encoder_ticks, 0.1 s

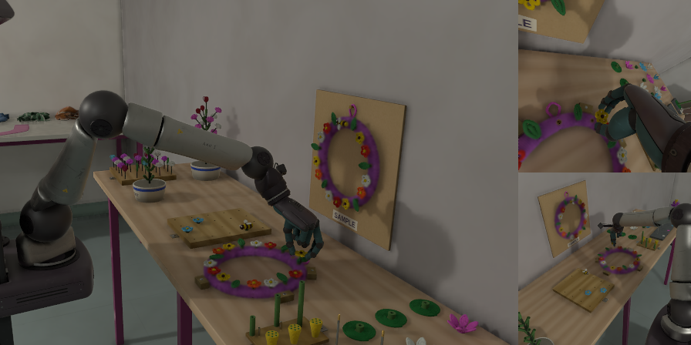R joints 62 38 45 82 -59 44 55, 564 -358 73, 0 0 -100, 61 -79 0, 24, tips 16 27 125, 24 67 126, 6 67 125, -10 43 56, -22 42 51. Torso joints 466. Base. Camera -92 -1206 557, 51 82 -26, 85 -52 3
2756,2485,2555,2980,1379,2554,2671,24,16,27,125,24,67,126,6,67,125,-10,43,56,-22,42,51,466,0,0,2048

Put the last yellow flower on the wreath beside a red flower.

2751,2492,2544,2989,1368,2539,2684,10,16,42,121,23,58,123,6,61,123,-11,42,57,-21,42,51,466,0,0,2048
